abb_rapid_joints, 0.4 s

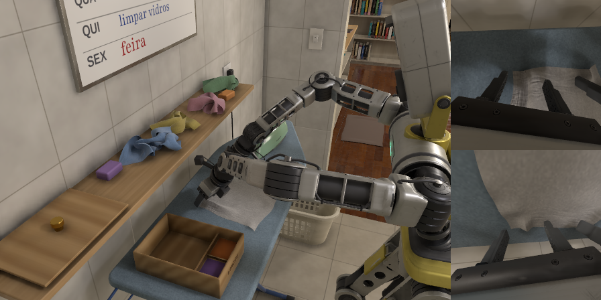R joints 101 20 -124 76 -100 40 -128, 627 -101 905, 52 13 -85, -24 97 0, 66. L joints 98 12 -120 67 -93 41 -139, 636 40 906, 49 -19 -85, -36 -93 0, 66. Torso joints 406. Base. Camera 236 941 1653, 30 -81 -50, -94 -33 -2
T_ROB_R: MoveAbsJ [100.7,20.4,-123.7,76.3,-99.5,40.5,-127.8], vmax, fine, tool0;
T_ROB_R: g_MoveTo 66.1;
T_ROB_L: MoveAbsJ [97.8,12.3,-120.3,67.2,-92.8,40.8,-138.9], vmax, fine, tool0;
T_ROB_L: g_MoveTo 65.6;
Set_torso [405.7];
Set_base [0.0,0.0,0.0];

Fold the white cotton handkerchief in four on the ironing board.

T_ROB_R: MoveAbsJ [101.7,23.4,-123.5,77.4,-97.9,41.0,-130.8], vmax, fine, tool0;
T_ROB_L: MoveAbsJ [98.7,15.4,-120.1,69.0,-92.3,41.0,-140.4], vmax, fine, tool0;
